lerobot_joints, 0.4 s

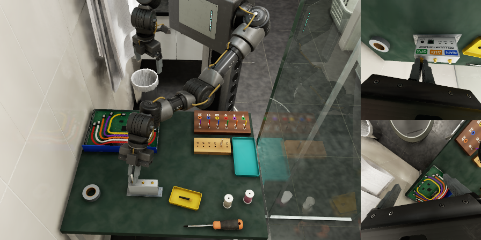R joints 142 -8 -129 101 -34 43 -158, 456 12 236, 0 0 -100, 0 100 0, 110. L joints 62 -1 -14 47 31 -79 2, 818 278 89, 50 22 -84, -39 92 0, 8. Torso joints 654. Camera 1111 763 1077, -47 -42 -77, -66 75 0
{"right_j1.pos": 142.0, "right_j2.pos": -7.7, "right_j3.pos": -129.0, "right_j4.pos": 100.9, "right_j5.pos": -34.2, "right_j6.pos": 42.8, "right_j7.pos": -158.0, "right_grip.pos": 100, "left_j1.pos": 62.4, "left_j2.pos": -0.9, "left_j3.pos": -14.1, "left_j4.pos": 46.7, "left_j5.pos": 30.6, "left_j6.pos": -78.7, "left_j7.pos": 2.0, "left_grip.pos": 7, "t1.pos": 654.4}

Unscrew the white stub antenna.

{"right_j1.pos": 142.0, "right_j2.pos": -7.8, "right_j3.pos": -129.0, "right_j4.pos": 100.7, "right_j5.pos": -34.2, "right_j6.pos": 42.9, "right_j7.pos": -158.0, "right_grip.pos": 100, "left_j1.pos": 73.2, "left_j2.pos": -5.5, "left_j3.pos": -20.9, "left_j4.pos": 21.8, "left_j5.pos": 35.5, "left_j6.pos": -73.2, "left_j7.pos": 23.3, "left_grip.pos": 0, "t1.pos": 654.4}
